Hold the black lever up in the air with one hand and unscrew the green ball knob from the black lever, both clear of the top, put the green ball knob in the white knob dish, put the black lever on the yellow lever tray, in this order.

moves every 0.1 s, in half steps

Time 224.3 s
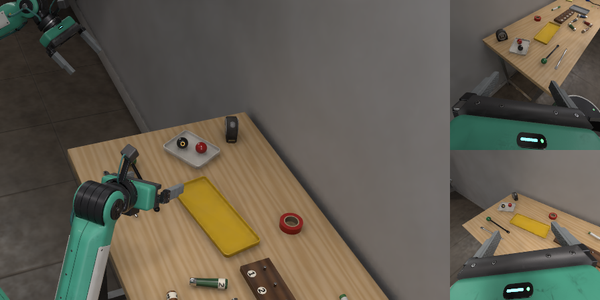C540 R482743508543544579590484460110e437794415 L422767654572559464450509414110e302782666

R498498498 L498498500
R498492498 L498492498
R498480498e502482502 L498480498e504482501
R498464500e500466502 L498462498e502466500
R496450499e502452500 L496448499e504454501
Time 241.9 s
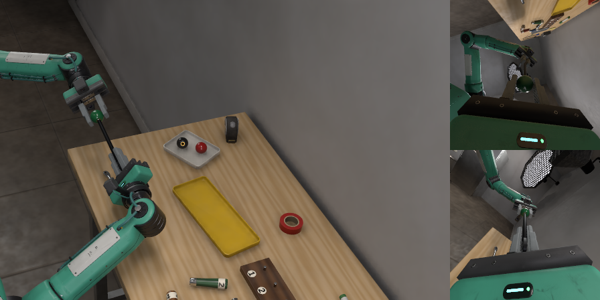C540 R453768560456490589555418518009e408814463 L440767587542509410584459535034e327776659

R498498500530510439500 L498496498450488601500
R498498500530508440500 L498496498450488601500
R498498500530508440500 L498498498450488602500
R498498500530508439500e490504520 L500498498452488603500
R498498500530508439500 L500498498452488601500
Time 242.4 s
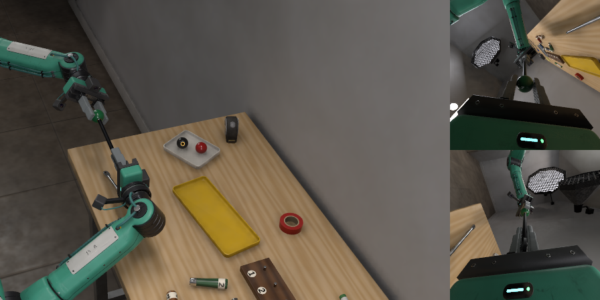C540 R453768560457490590497401488009e406815466 L440767587543509410565566537034e327764665

R498496500523506452500 L498498498463490578500
R496496499513502476500 L498498498480496539500
hold
L498500498500500502500
hold
hold
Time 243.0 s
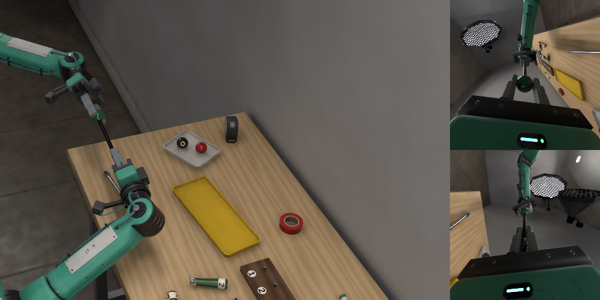C540 R453768560457491590481404481009e405815468 L439767588543509410543585529034e327760667

L501498496500500498526
hold
hold
hold
R498498498490498522500 L498498498510502480500
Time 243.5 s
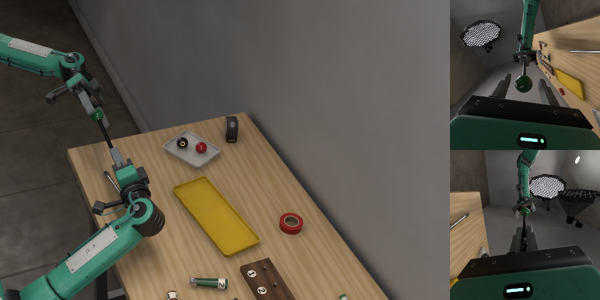C540 R453768560457490590481404480009e405815468 L440767587543509410544585529060e328760667

R498498498470494561500 L498498498530506440500
R500498498456490591500e511496486 L498498498543508412500e498542479
R500498498454490601500 L498498498547510403500
R498498498452490603500 L498500498547510403500
R498498498452488603500 L498498498549510403500
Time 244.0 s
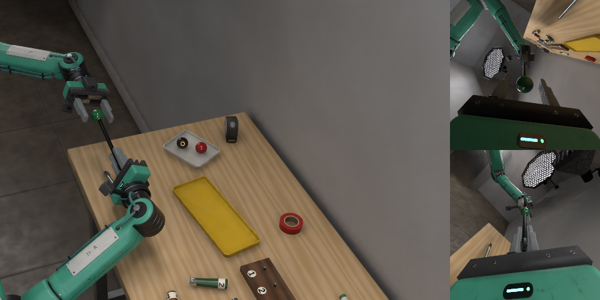C540 R453768560457490590545412512009e407814463 L440767588543509410585531543060e327769663

R499498496452488603500e516494481 L498498498549508401500
R498498498452490603500 L498498498547510401500
R498498498452490603500 L496498497547510403500
R498496498452490603500e517490477 L498498498547510403500
R498498498452488601500 L498498498547510401500
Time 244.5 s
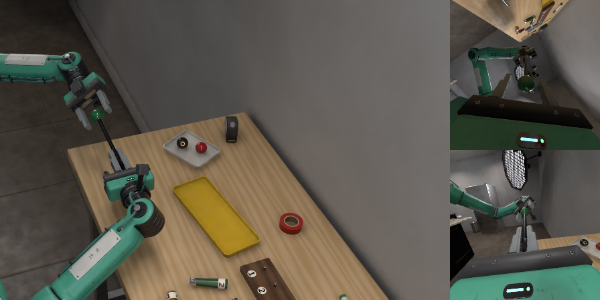C540 R453768560457490590590506543009e411812456 L439767587543509410566429525060e326779656

R498498498452488601500 L498498498547510401500
R500498498450488602500e521486474 L498498498547508403500
R498498498450490602500 L498498498547510403500
R498498498452490603500 L498498498547510401500e509538463
R498498498452490603500 L498498498547510401500
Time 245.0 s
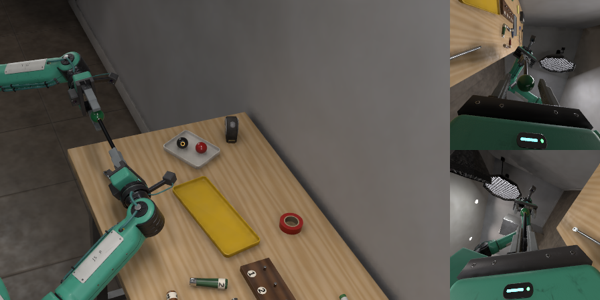C540 R453768560457491590546584531009e417808448 L440767588543509410493401487060e327788648

R498498498452488603500 L498498498547510403500
R498498498452488601500 L498498500547510403500
R498498498450488601500e528478473 L498500500547510401500
R498498500450488602500 L498498498547510401500
R498496500452490603500 L498498498547510401500
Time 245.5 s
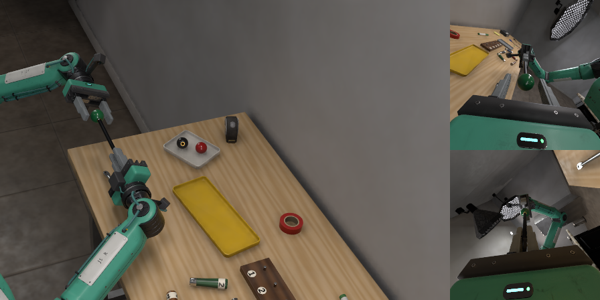C540 R453768560457490590448584484009e424802439 L440767587543509410417466457060e329796640

R498498498452490603500 L498498498547510403500
R498498498452488601500 L498498498547510403500
R498498498452488601500e531466475 L498498500547510401500
R498498500450488602500 L498498500547510401500
R498498500450488602500 L498500500547508401500
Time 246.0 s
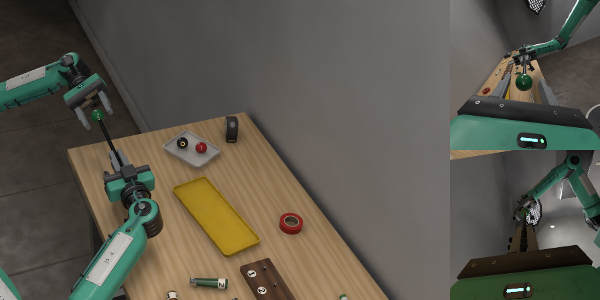C540 R453768560457490590410496456009e432792431 L440767587543509410426560470060e331801633

R498498498452488601500e530462479 L498498500547510401500
R498498498452490601500 L498498500549510403500
R498496500452490603500 L498496498549510403500
R498496500452488603500 L496498497547510401500e513514472
R496498499462490580500e535452486 L496498499537508424500
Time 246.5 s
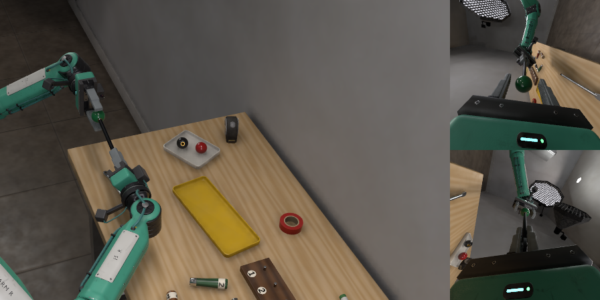C540 R453768560457490590462412472009e441781425 L440767587543509410503599511060e334804626

R498498500480496539500 L498500500519504463500
hold
L498498500500500498500
hold
hold
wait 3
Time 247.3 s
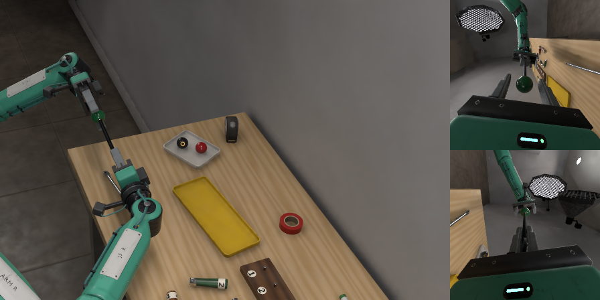C540 R453768560457491590478405480009e444776423 L440767587543509410520596519060e334805625

hold
L495498503500500500460
R496498501505500495500 L495498505497500507460
R496498501522504459500 L495498503480496541460
R496496499539508422500 L498498500461492578466
R496496499547510403500 L498498500453490597500
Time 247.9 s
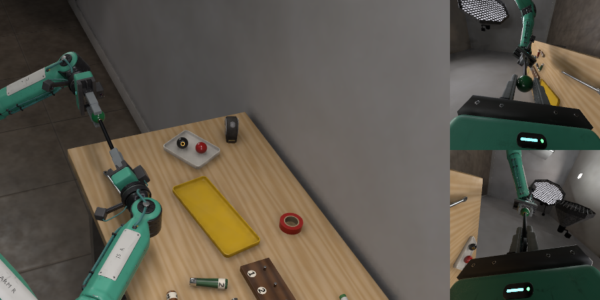C540 R453768560457491590451418469009e442779424 L439767588543509410491599506034e333804628

R496496501552510400500e467552526 L496498499450490601500e494488519
R496496501552510400500 L496498499450490601500
R498496500552510400500 L498498500450490601500
R498496500552510400500e463550534 L498498500450490601500
R498498502552510400500 L498500500450488601500
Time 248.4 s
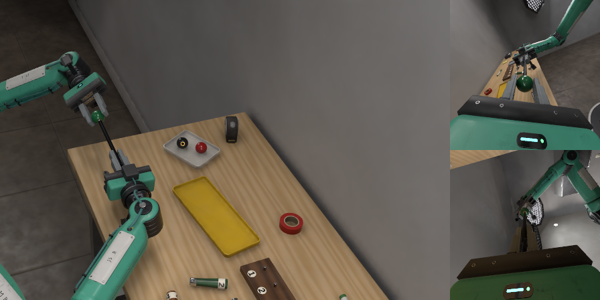C540 R453768560457491590410507457009e433791430 L439767588543509410418547466034e331800634

R496496501550510399500 L496500499450490601500
R498496502552512400500 L496498499450490602500
R498496502552512400500e464542540 L496498497452492603500
R500496502552512400500 L496498497452492601500
R500496502551512402500 L496500497450492601500e497480524
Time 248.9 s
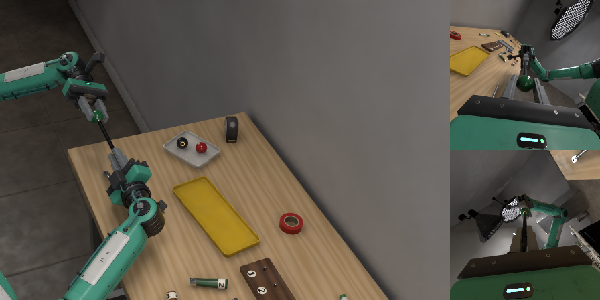C540 R453768560456492589457589487009e425800438 L440767588544509411425448458034e328794642

R500496502553514402500 L496498497450492601500
R500496502554514400500 L497498495450492601500
R498496502554512400500 L497498495450492601500
R498496502552512400500e469526543 L496498497450490602500
R498496502552512400500 L496500497452490603500
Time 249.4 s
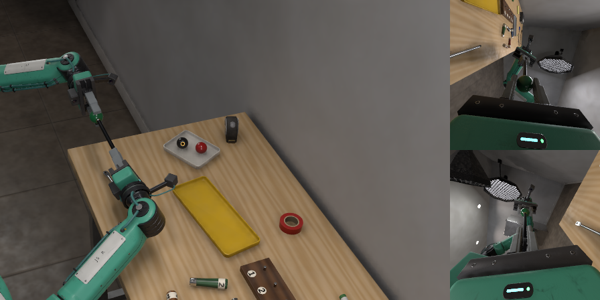C540 R453768560456491590545584531009e418807447 L439767588544508410505400493034e326787650

R498496502552512400500 L498500498452492601500
R498496502550512399500 L499500496452492601500
R498498502550512399500 L499498496454492603500
R498498502550512399500e479514537 L497498495454492603500
R496498501550512399500 L496498497452492601500
